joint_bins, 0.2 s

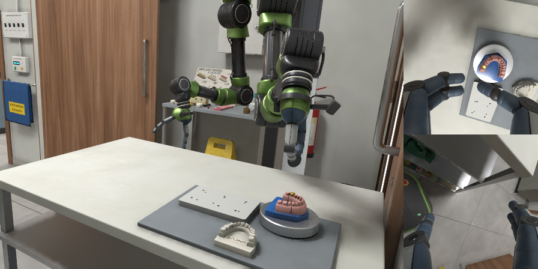R joints -18 -17 121 18 -110 28, 376 -90 -13, 47 14 -87, 88 -18 44, 126, tips 0 -75 146, 12 74 147, -12 74 147. L joints 74 15 113 7 -97 163, 209 669 140, -14 -9 -99, 56 82 -15, 19, tips 0 19 129, 12 -17 130, -12 -18 131. Torso joints 659. Base. Camera 552 1257 334, -22 -95 -23, -97 22 6

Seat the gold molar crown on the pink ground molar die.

done
